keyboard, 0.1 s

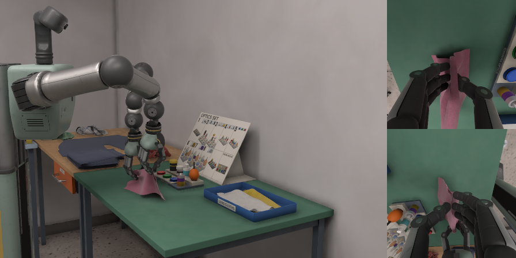R -157 434 1657, -6 99 16, -89 2 -45, 0, tips 0 -10 144, 23 12 147, 0 7 144, -23 12 147. L -235 503 1811, 4 100 0, 89 -4 45, 1, tips 0 10 144, 23 -12 146, 0 -8 144, -23 -12 147. Base. Camera 566, 0 17 99, 100 0 0

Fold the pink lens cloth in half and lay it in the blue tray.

R> d2 r2 s2 l1 L> d1 r5 s2 x1
